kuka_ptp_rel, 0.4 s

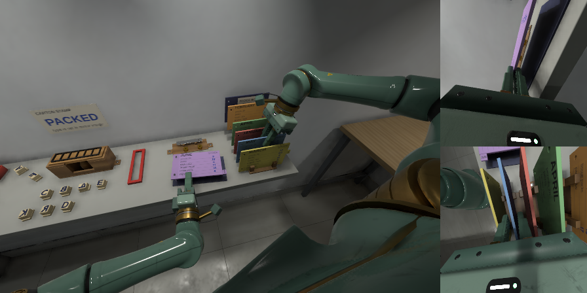R joints 97 88 -98 112 -105 85 -73, 396 -405 116, 10 28 -96, 94 -34 0, 18. L joints 55 4 -107 89 106 86 -8, 456 -130 40, 89 -45 0, 0 0 -100, 4. Torso joints 336. Base. Head -33 46. Camera 134 -45 513, 58 -38 -72, -55 -83 0

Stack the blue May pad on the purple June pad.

L: PTP_REL {A1 -0.84, A2 -0.42, A3 -0.43, A4 -2.12, A5 -0.85, A6 -0.71, A7 1.79}
L: GRIP(0.0)
